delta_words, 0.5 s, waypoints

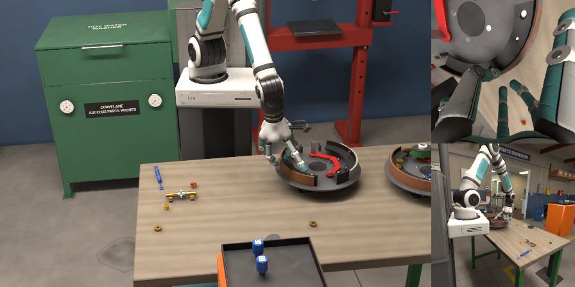R 167 900 1532, 13 99 8, -95 15 -28, 27, tips 0 -21 147, 112 -36 130, 13 17 147, -13 17 146, -112 -36 130. Base. Camera 1006, -2 48 88, 100 4 0

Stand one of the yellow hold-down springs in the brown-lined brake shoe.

R left 100 up 7 near 31 tipnear 2 ccw 32 tipleft 2 open 1t500499499i501500499m500499500r500500501l500500500
